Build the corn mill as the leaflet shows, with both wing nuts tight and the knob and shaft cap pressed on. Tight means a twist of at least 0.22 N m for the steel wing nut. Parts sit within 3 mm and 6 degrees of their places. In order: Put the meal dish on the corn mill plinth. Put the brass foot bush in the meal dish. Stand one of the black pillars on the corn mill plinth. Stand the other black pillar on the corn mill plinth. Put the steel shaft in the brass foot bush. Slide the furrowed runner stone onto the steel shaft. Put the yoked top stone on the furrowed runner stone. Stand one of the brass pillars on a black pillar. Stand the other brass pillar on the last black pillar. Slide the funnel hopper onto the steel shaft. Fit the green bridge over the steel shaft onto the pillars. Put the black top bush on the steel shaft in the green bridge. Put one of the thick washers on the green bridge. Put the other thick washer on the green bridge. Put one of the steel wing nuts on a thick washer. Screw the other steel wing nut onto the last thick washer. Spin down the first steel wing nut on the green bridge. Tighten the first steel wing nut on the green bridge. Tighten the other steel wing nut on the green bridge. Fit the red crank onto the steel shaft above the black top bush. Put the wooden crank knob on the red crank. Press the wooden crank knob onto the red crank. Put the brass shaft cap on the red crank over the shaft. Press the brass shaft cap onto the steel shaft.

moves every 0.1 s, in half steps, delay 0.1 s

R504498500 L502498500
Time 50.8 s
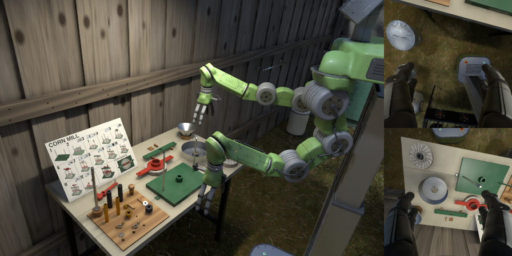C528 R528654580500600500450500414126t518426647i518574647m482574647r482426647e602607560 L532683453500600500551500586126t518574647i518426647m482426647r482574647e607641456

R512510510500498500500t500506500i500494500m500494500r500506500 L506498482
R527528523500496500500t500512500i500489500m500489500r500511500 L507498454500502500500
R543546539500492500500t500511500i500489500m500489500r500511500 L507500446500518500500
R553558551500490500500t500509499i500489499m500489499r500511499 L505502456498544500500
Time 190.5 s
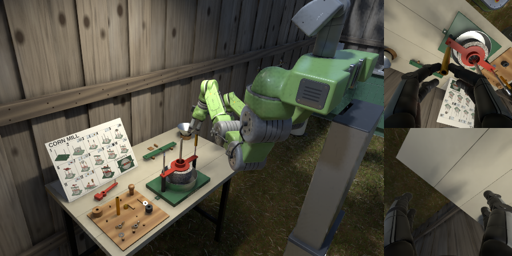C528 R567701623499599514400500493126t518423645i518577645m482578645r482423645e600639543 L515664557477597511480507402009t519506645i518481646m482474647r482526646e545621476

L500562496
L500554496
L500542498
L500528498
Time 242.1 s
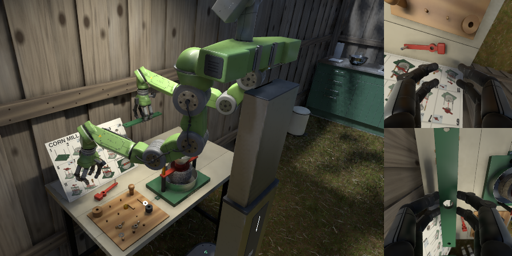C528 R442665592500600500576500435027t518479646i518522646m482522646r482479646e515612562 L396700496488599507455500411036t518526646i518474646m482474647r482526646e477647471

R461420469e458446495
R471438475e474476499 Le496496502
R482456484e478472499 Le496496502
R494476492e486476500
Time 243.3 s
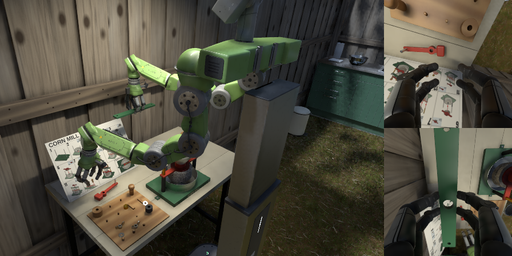C528 R435651584502600500576498435027t518479646i518522646m482522646r482479646e507600558 L398701494489599506455500411036t518526646i518474646m482474647r482526646e480647469

B450501500
B442501500
B437501500
B435500500
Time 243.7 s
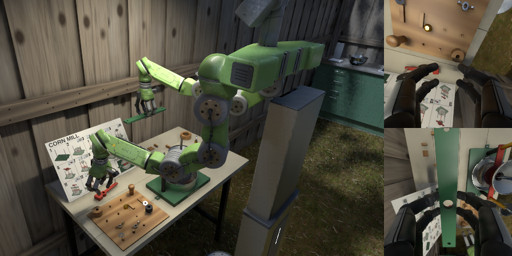C528 R454649567501600500576499435027t518479646i518522646m482522646r482479646e523600543 L416700478488599507455501411036t518526646i518474646m482474647r482526646e495647455

B435500500
B438500500
B442501499
B449501499
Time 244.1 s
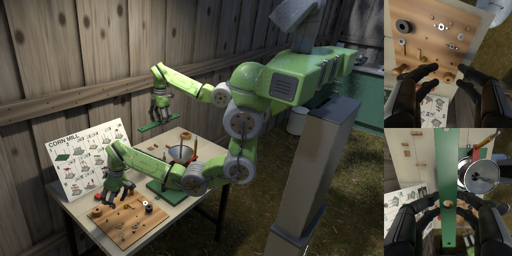C528 R474650549501600500576499435027t518479646i518522646m482522646r482479646e543600525 L436700460488599507455501411036t518526646i518474646m482474647r482526646e515647436

B458500500
B469500501
B481500500
hold
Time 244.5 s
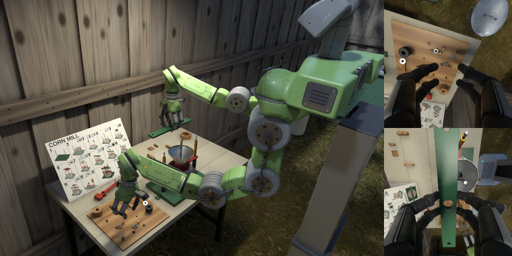C528 R487649537501600500576500435027t518479646i518522646m482522646r482479646e556600513 L449700448488599507455501411036t518526646i518474646m482474647r482526646e529647424

hold
hold
hold
hold
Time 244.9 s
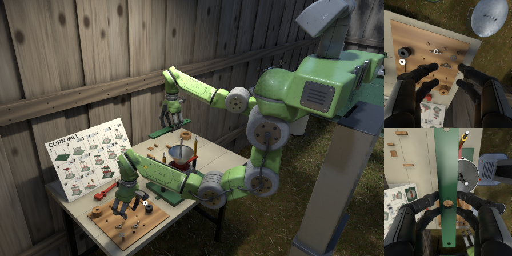C528 R486651538502600500576499435027t518479646i518522646m482522646r482479646e558600512 L448701449488599506455500411036t518526646i518474646m482474647r482526646e530647423

hold
hold
hold
hold
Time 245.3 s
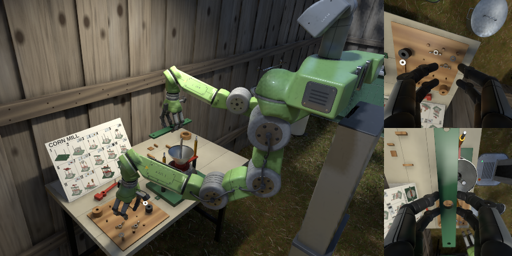C528 R487649537501600500576499435027t518479646i518522646m482522646r482479646e558600511 L449700448488599507455501411036t518526646i518474646m482474647r482526646e531647423

hold
R504516500
R508532498
R510534498
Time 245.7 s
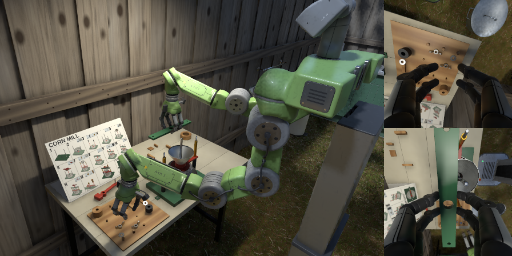C528 R486653537501600500576499435027t518479646i518522646m482522646r482479646e558601512 L448700448488599507455500411036t518526646i518474646m482474647r482526646e530647423

R508524498
R506512500
hold
hold
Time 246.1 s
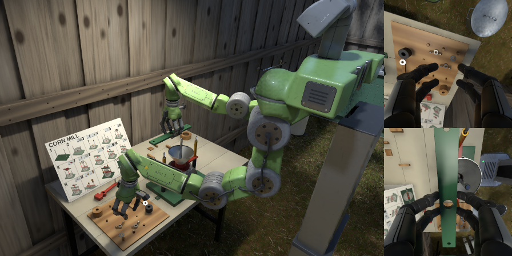C528 R487658537501600500576499435027t518479646i518522646m482522646r482479646e559605511 L449700448488599507455501411036t518526646i518474646m482474647r482526646e530647423

hold
hold
hold
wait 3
R506494498
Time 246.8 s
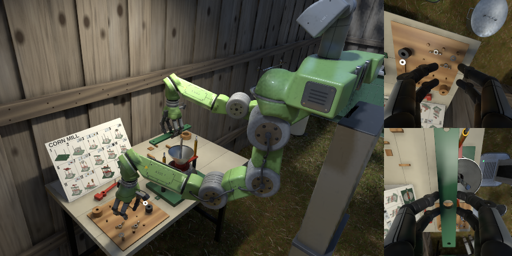C528 R487658537501600500576499435027t518479646i518522646m482522646r482479646e559605511 L449700448488599507455501411036t518526646i518474646m482474647r482526646e530647423

hold
hold
hold
R526496495
R548498493500502502500
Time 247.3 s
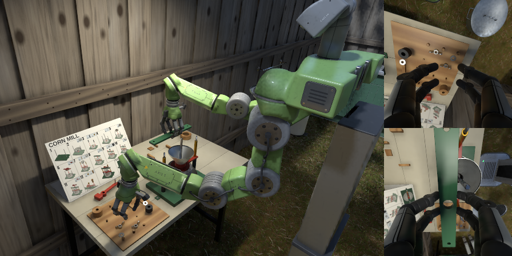C528 R487658537501600500576499435027t518479646i518522646m482522646r482479646e559606511 L449700448488599507455501411036t518526646i518474646m482474647r482526646e530647423

R560500491
R560500491
R544514493
R524530495
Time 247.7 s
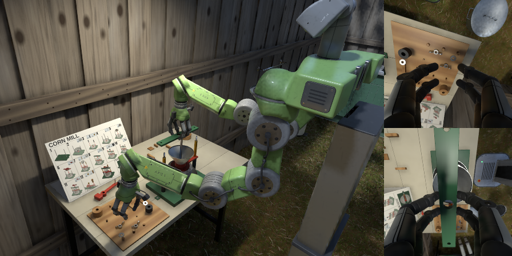C528 R498659535500600500575501434027t518479646i518522646m482522646r482479646e569612509 L449700448488599507455501411036t518526646i518474646m482474647r482526646e530647423

R510536498
R504530500
R502514500
hold
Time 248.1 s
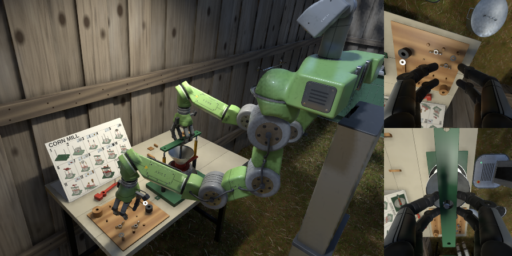C528 R500666535501600500575500434027t518479646i518522646m482522646r482479646e572617508 L449700448488599507455501411036t518526646i518474646m482474647r482526646e530647423

R506494498
hold
hold
hold
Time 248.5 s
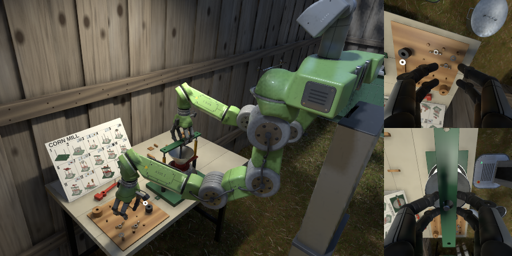C528 R500667535500600500575500434027t518479646i518522646m482522646r482479646e572618508 L449700448488599507455501411036t518526646i518474646m482474647r482526646e530647423

hold
hold
R502496502
R502500502502500500500
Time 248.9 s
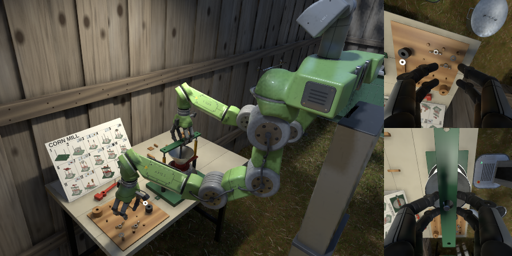C528 R500667535501600500575500434027t518479646i518522646m482522646r482479646e572618508 L449700448488599507455501411036t518526646i518474646m482474647r482526646e530647423

R504506502
R504510500
R504510500
R504506500
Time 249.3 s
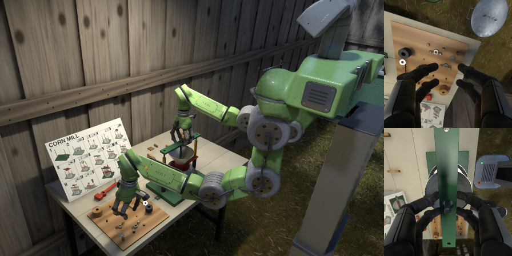C528 R500669535501600501575500434027t518479646i518522646m482522646r482479646e571619508 L449700448488599507455501411036t518526646i518474646m482474647r482526646e530647423

R504502500
hold
hold
hold
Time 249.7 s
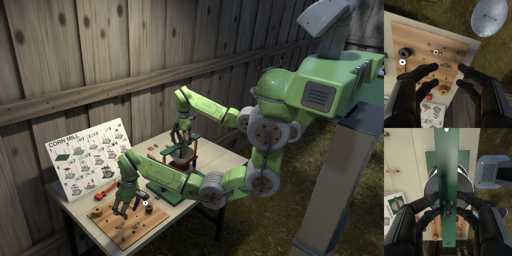C528 R500671535501600501575500434027t518479646i518522646m482522646r482479646e572620508 L449700448488599507455501411036t518526646i518474646m482474647r482526646e530647423

R504514500
R504532500
R504524500
R504510500
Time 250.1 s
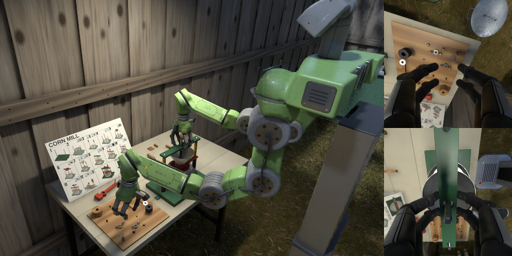C528 R500675535501600501575500434027t518479646i518522646m482522646r482479645e572622508 L449700448488599507455501411036t518526646i518474646m482474647r482526646e530647423

hold
hold
R504498498t500520491i500470486m500471487r500529487 L512506520502500502500t500503500i500497500m500497500r500504500
Rt500507498i500489497m500489497r500510497 L523516541502500504500t500507500i500493500m500493500r500507500
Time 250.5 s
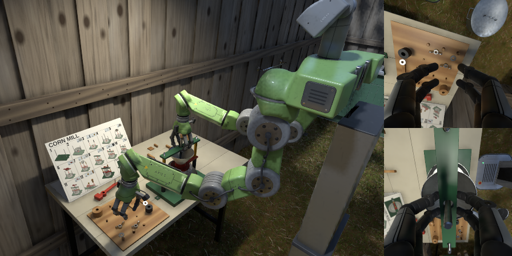C528 R500676536501600501575500434027t518479646i518522646m482522646r482479645e572622508 L449700449488599507455501411036t518526646i518474646m482474647r482526646e530647423

Rt500499500i500501500m500501500r500500501 L531524561502500506500t500507500r500507500
Rt500499500r500499500 L536528575504498508500
Rt500499500i500502500m500502500r500499500 L538532579504498508500
R504496500t500498500i500502500m500502500r500499499 L538532579504500510500
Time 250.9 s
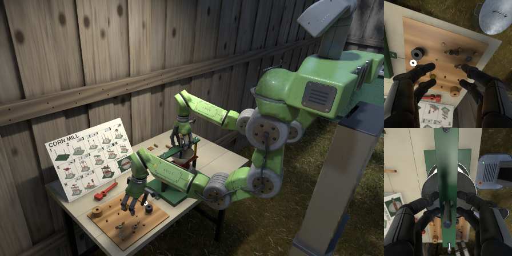C528 R500676535501600501575500434032t518476646i518524646m482524646r482476646e572622508 L455706463484598508455500410050t518533647i518467646m482467647r482532646e535649425

R504474500t500494500i500505500m500505500r500495500 L536530577504500510500
R504448500t500489500i500510500m500510500r500489500 L534528571504500508500
R504432500t500491500 L527520553504500506500
R506428500i500506500 L519512536
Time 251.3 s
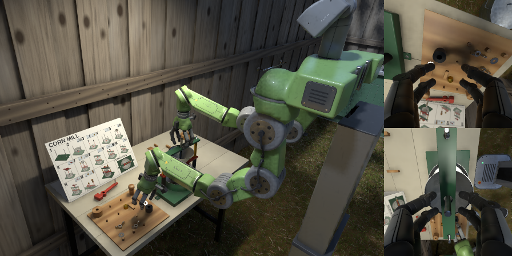C528 R500669535500600501575500434046t518468647i518531646m482531646r482470646e572620508 L462713479478597510456500410050t518533647i518467646m482467647r482533646e539651428

R520434510 L510504516
R538446521498500500500
R565476533496500500500
R585502546496500502500
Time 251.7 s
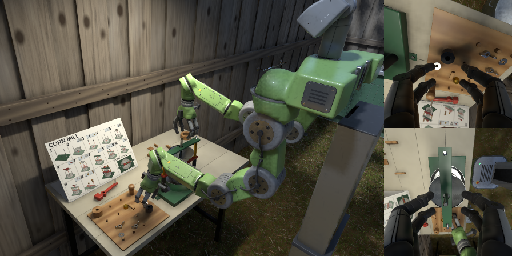C528 R505656538499600500575501434053t518465646i518535646m482535646r482465646e574613509 L463714482477597511456500410050t518533647i518467646m482467647r482533646e540652429

R595516552496500502500
R597516554496500502500
R595518552496500500500
R595518550496500500500 L502500500
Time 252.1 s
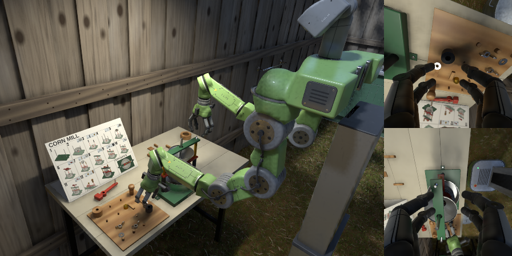C528 R525659549497600498575501434053t518465646i518535646m482535646r482465646e588617511 L463714482477597511455500410050t518533647i518467646m482467647r482533646e540652429

R595518552496500502500
R593518552
R593518550496500500500e542522509 Le498498502
R595516550496500502500
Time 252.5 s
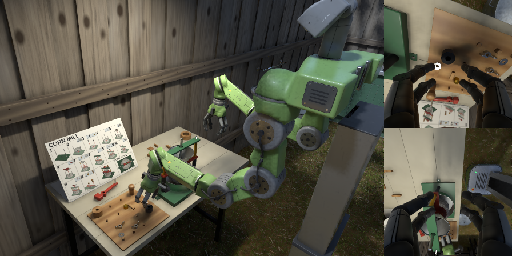C528 R544662560495600495575501434053t518465646i518535646m482535646r482465646e600620512 L463714482477597512455500410050t518533647i518467646m482467647r482533646e540652429

R595518550
R593516552498500500500e532512511 Le498498502
R593516550496500502500e528510515
R591516550e528504515
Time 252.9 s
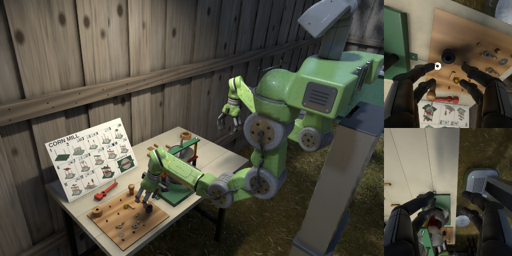C528 R564666572493599492575500434053t518465646i518535646m482535646r482465646e608624513 L463714482477597512455500410050t518533647i518467646m482467647r482533646e540652429

R591516548498500502500e526500517
R585514544498500500500e522500521
R567510534498500500500
R545506523
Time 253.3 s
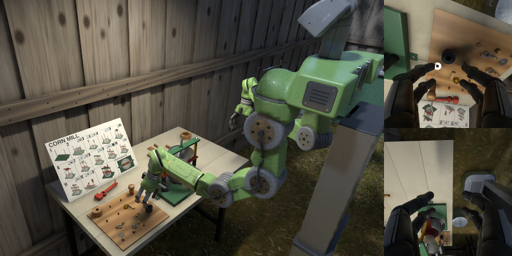C528 R582669582491599490575500434053t518465646i518535646m482535646r482465646e615625517 L464714482477597511455500410050t518533647i518467646m482467647r482533646e540651429

R522504509500500500500
R506500502
R502498498
hold
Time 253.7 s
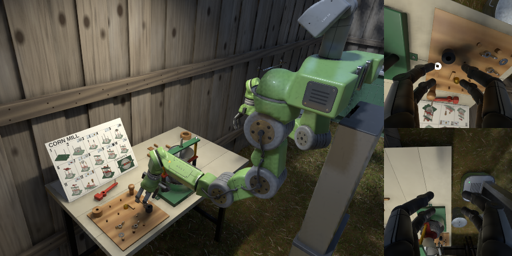C528 R587670584490599489575500434053t518465646i518535646m482535646r482465646e616624519 L464714482477597511455500410050t518533647i518467646m482467647r482533646e540651429

hold
hold
R498498498
hold
hold
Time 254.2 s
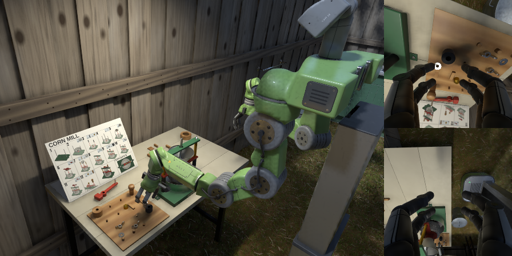C528 R586670584491599490575500434053t518465646i518535646m482535646r482465646e616624519 L464714482477597511455500410050t518533647i518467646m482467647r482533646e540651429

hold
L500514498
L500532498
L498538498
L498532498502500502500
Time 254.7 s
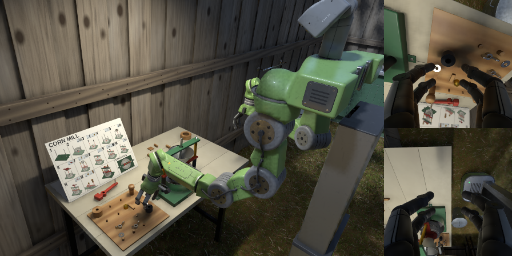C528 R586670584491599490575500434053t518465646i518535646m482535646r482465646e616624519 L463718482477597511456500410050t518533647i518467646m482467647r482533646e540652429

L500526498
L502520498
hold
L502502498
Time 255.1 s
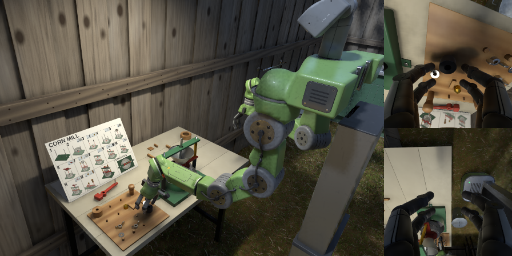C528 R586670584491599490575500434053t518465646i518535646m482535646r482465646e616624519 L463724482477596512455500410050t518533647i518467646m482467647r482533646e540653429

hold
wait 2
Lt500490500i500507501
Lt500488500i500505502
Lt500488500i500507501
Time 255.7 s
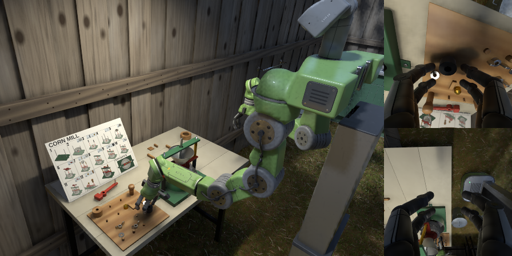C528 R586670584491599490575500434053t518465646i518535646m482535646r482465646e616624519 L463724482476596512456500410043t518528647i518469647m482467647r482533646e540653429

Li500508500
Li500509499
Li500509499
Li500510498
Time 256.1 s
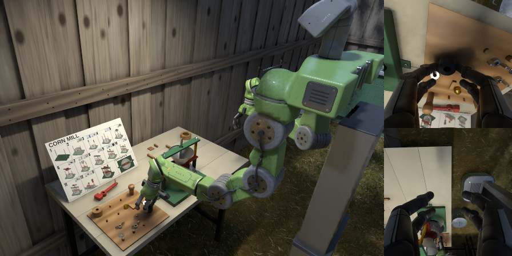C528 R586670584491599490575500434053t518465646i518535646m482535646r482465646e616624519 L463724482476596512456500410029t518521647i518476647m482467647r482533646e540653429

Lt500497499i500511497
Lt501495499
Lt501492498
Lt501490497
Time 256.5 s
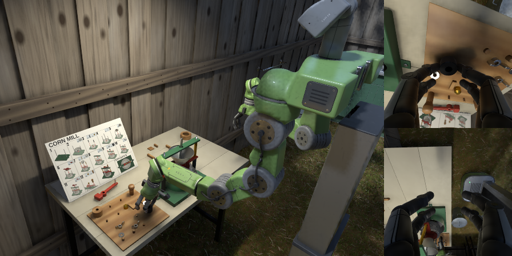C528 R586670584491599490575500434053t518465646i518535646m482535646r482465646e616624519 L463724482476596512456500410027t519522647i518479647m482467647r482533646e540653429

Lt500488496
L502498498
L502484498
L500470498
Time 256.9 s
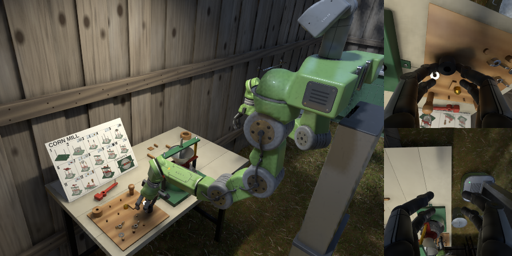C528 R586670584491599490575500434053t518465646i518535646m482535646r482465646e616624519 L463724482477596512456500410027t519519646i518477647m482467647r482533646e540653429

L500468500
L500476500
L502488498
L500494498
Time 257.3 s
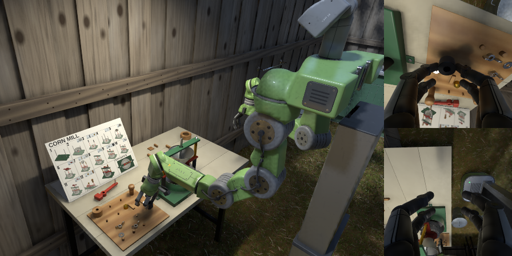C528 R586670584491599490575500434053t518465646i518535646m482535646r482465646e616624519 L463718482476596512455500410027t519519646i518476647m482467647r482533646e540652429

hold
hold
L510470502500494500500e504500500
L520440504500486500500e510498500
L528416505500482500500
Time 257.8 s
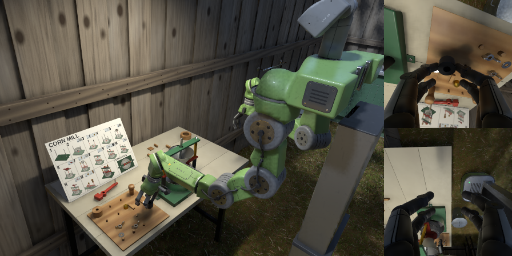C528 R586670584491599490575500434053t518465646i518535646m482535646r482465646e616625519 L464716482476596512457500410027t519519646i518476647m482467647r482533646e541652429

L532404505500480498500
L534398507500478498500
L534398509500476498500
L534398511500476498500
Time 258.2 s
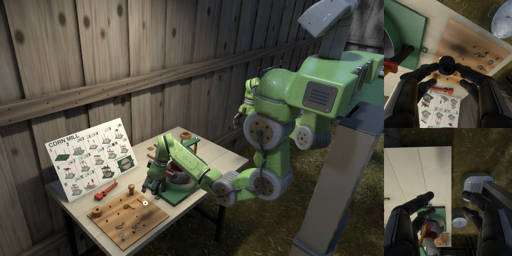C528 R586670584491599490575500434053t518465646i518535646m482535646r482465646e616624519 L470697484475596508471501404027t519519646i518476647m482467647r482533646e544649429

L534400517498476498500
L537404529498476498500
L537410543500474498500
L537420559500474500500
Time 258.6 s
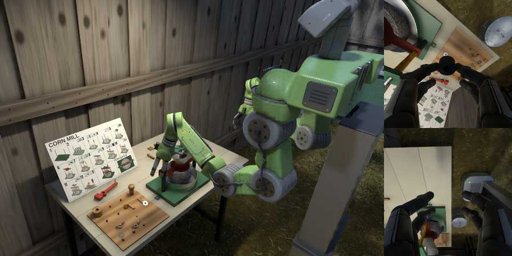C528 R586670584491599490575500434053t518465646i518535646m482535646r482465646e616624519 L478675488474596504488501401027t519519646i518476647m482467647r482533646e544641432

L538432573498476500500
L536442583500476498500
L534448587500478498500
L534452589500478500500
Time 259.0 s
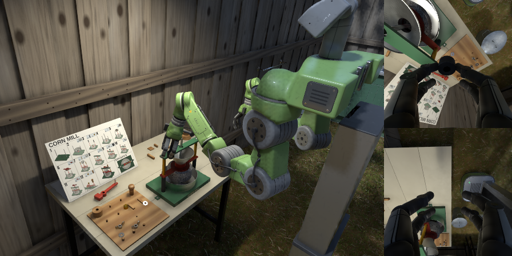C528 R586670584491599490575500434053t518465646i518535646m482535646r482465646e616625519 L485661503474596498507500400027t519519646i518476647m482467647r482533646e541629444

R500498496 L534452589502478500500
L532454587502478500500e492444576
L530456581502480500500
L525466563502484500500
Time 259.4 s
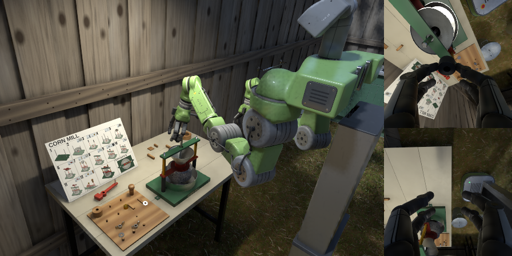C528 R586670584491599490575500434053t518465646i518535646m482535646r482465646e616625519 L492651523474596493524499403027t519519646i518476647m482467647r482533646e539615461

L517476542504490500500
L506488518
L502496502502498500500
hold
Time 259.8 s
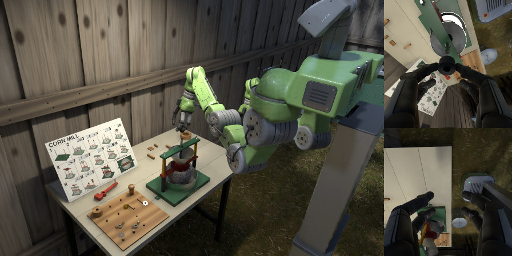C528 R586670584491599490575500434053t518465646i518535646m482535646r482465646e616625519 L496646534475596492532500405027t519519646i518476647m482467647r482533646e539607469

hold
L500498496
hold
hold
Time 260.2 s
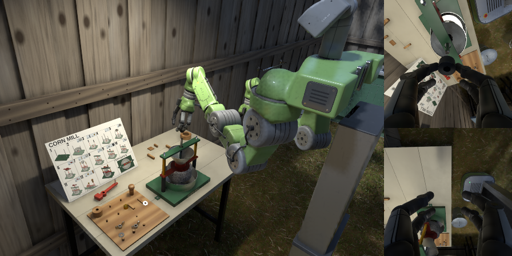C528 R586670584491599490575500434053t518465646i518535646m482535646r482465646e616625519 L496646533475597492532500405027t519519646i518476647m482467647r482533646e539607469

hold
hold
hold
L500500494
L500500494
